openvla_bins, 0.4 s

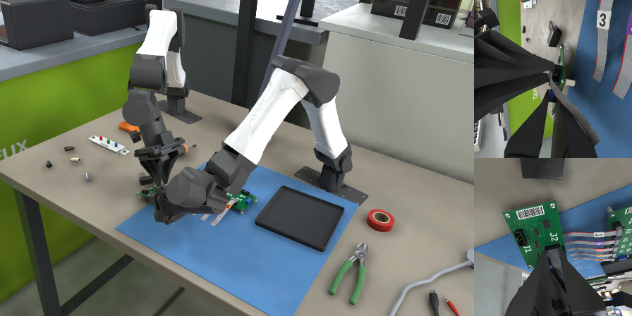R -180 55 968, 29 94 18, 71 -33 62, 16. L -170 78 939, -82 6 57, 23 95 23, 11. Camera 622, 9 -85 -52

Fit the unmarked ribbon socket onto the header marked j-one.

127 122 125 129 127 129 20 129 132 129 123 129 126 2
